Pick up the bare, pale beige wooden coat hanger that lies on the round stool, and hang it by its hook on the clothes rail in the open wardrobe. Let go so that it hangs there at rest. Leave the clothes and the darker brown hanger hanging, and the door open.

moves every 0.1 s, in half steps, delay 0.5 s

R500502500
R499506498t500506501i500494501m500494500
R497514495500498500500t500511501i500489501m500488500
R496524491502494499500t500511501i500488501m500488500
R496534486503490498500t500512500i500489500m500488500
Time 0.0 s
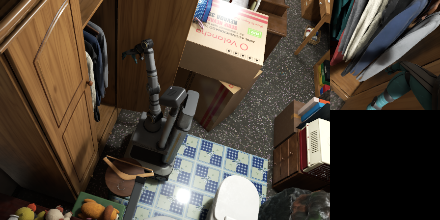C557 R496851566500600500404500527081t513490603i518589604m503590605e541870524

R492544477507490496500t500511500i500489500m500488500
R487554466512488492500t500511500i500490500m500490500
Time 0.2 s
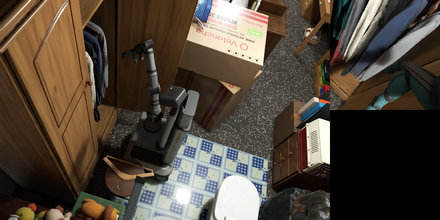C557 R496851566500600500404500527081t513491604i518587605m503588605e541870524

R479560451520486487500t500508500i500496500m500497500
R474564443525484483500t500501500m500498500
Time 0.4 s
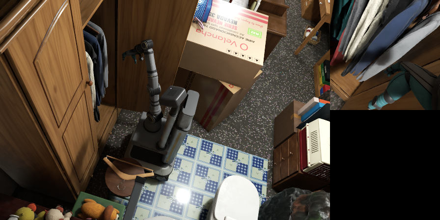C557 R496852565500600500403500526067t513499605i518578606m503579605e543868520

R469562436530484480500t500502500i500497500m500498500
R467560436533486478500t501512498i500489498m500494499
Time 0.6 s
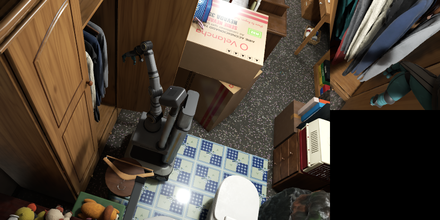C557 R495856564501600501403501523053t513506605i518572606m503572605e547867515

R464556435535486477500t500501500i500499500m500499500
R465554437534486475500
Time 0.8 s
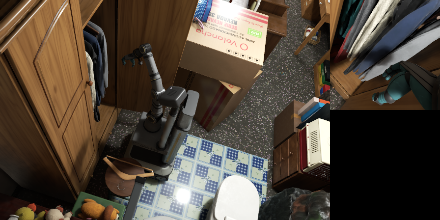C557 R494861560504600506402503519043t513512605i518567606m503568605e552866510

R464552440534486475500
R464550440535486477500i500502500
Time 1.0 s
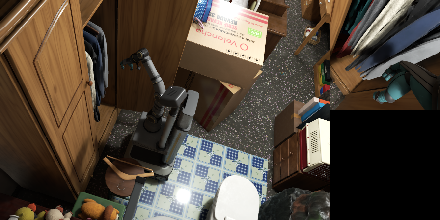C557 R491866555509598515401507515043t513512605i518567606m503567605e558867506

R464550440538486477500
R466550439538484477500
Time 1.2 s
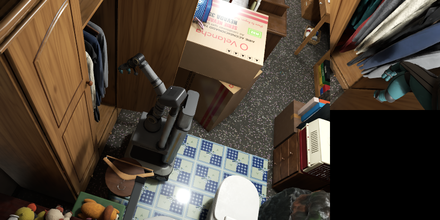C557 R489871550515595526402513512032t513518604i518561605m503564605e561867503

R467552440538484477500
R470552441536484478500
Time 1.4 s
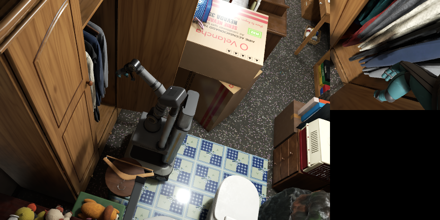C557 R486875545521591536402519509039t513514605i518565606m503566605e562867501

R471550442536486478500
R474550443536484478500
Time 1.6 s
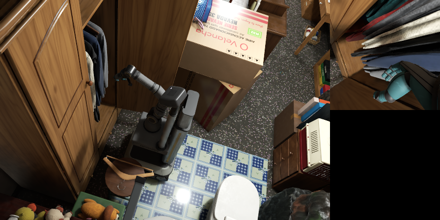C557 R483879540526584547404525508040t513513605i518566606m503566605e563868500

R475550445535484481500
R477552443535482481500
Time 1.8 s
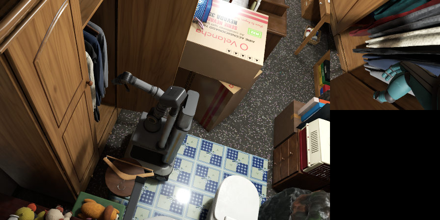C557 R481882536528579555405530507040t513513605i518566605m503566605e563868500

R478552445537482483500
R479554444537480483500
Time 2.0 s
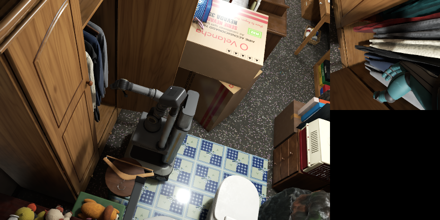C557 R478887530531567567407537506040t513513605i518566605m503566605e561868499

R483556442537480483500
R484558441535478484500
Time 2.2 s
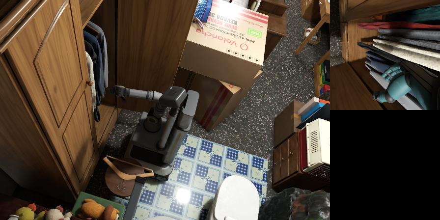C557 R475891526532558575409542506040t513513605i518566605m503566605e560867500

R484558441535476484500
R486558440535474484500
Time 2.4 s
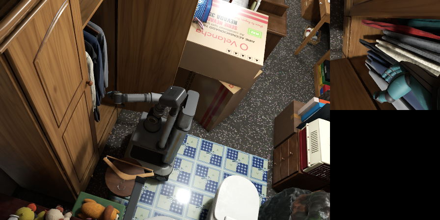C557 R473895521530547583411546506040t513513605i518566605m503566605e557867500

R488558438533472485500
R491558436533470485500
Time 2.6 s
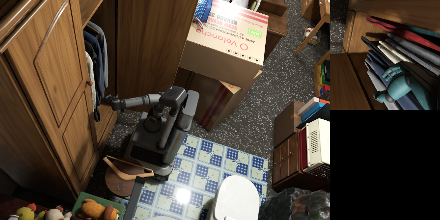C557 R472899516527536589414550506040t513513605i518566605m503566605e554867501

R494560437532470486500
R497560435530468487500
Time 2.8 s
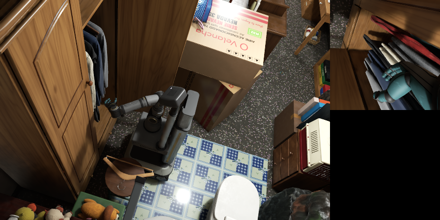C557 R471902512524528593415553506040t513513605i518566605m503566605e552867501

R500560435527466487500
R501560434526464485500
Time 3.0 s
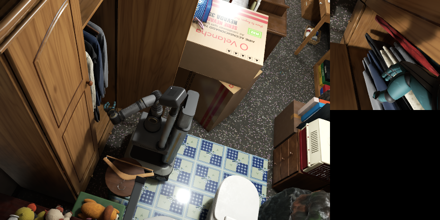C557 R469908506516514598418557505040t513513605i518566605m503566605e545867502

R501560434524462486500
R503560433522462486500
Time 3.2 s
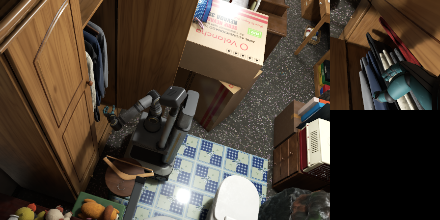C557 R468912500507503600420560504040t513513605i518566605m503566605e539868503

R505560432522460486500
R508558430519460485500
